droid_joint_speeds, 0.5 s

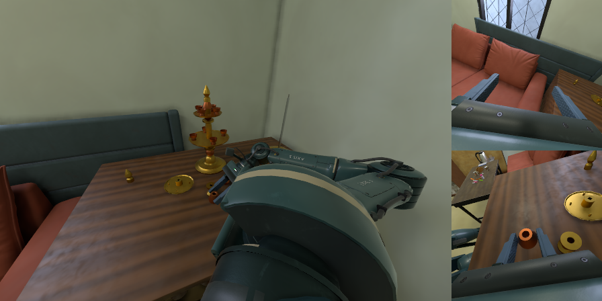R joints 100 136 -107 124 -50 62 -74, 249 -405 71, 54 60 -58, 74 -67 -1, 39. L joints 25 119 -13 124 -51 14 -10, 468 313 338, 86 -42 -29, -44 -90 0, 110. Torso joints 267. Base. Head -66 29. Camera 67 -83 442, 36 -80 -48, -91 -41 0

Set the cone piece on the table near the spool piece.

[0.01, -0.08, -0.28, 0.03, -0.08, -0.17, -0.15, 0.73, 0.00, 0.00, 0.00, 0.00, 0.00, 0.00, 0.00, 0.00, 0.000, 0.000, 0.000, 0.000, 0.00, 0.00]
